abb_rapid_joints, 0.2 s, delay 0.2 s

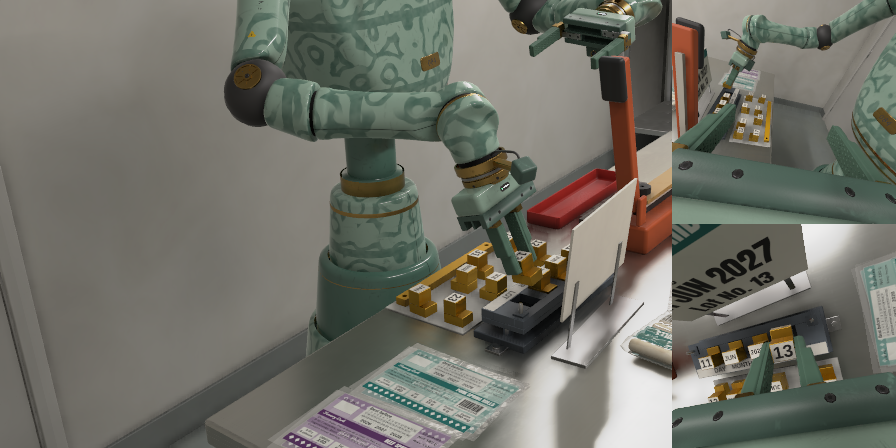R joints 21 42 -30 90 66 -80 -125, 481 -333 101, 33 9 -94, -14 -98 -15, 25. L joints 22 29 -27 100 134 -92 140, 370 61 287, -20 -95 -25, -98 19 7, 110. Torso joints 470. Base. Camera 973 -1316 617, -59 72 -38, 79 60 -8
T_ROB_R: MoveAbsJ [21.5,42.0,-30.1,89.8,66.1,-80.4,-125.4], vmax, fine, tool0;
T_ROB_R: g_MoveTo 25.3;
T_ROB_L: MoveAbsJ [22.3,29.4,-27.0,100.0,134.5,-92.4,139.8], vmax, fine, tool0;
T_ROB_L: g_MoveTo 110.0;
Set_torso [470.4];
Set_base [0.0,0.0,0.0];

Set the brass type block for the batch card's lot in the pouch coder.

T_ROB_R: MoveAbsJ [21.0,40.8,-31.1,86.4,63.6,-75.8,-130.9], vmax, fine, tool0;
T_ROB_R: g_MoveTo 0.0;
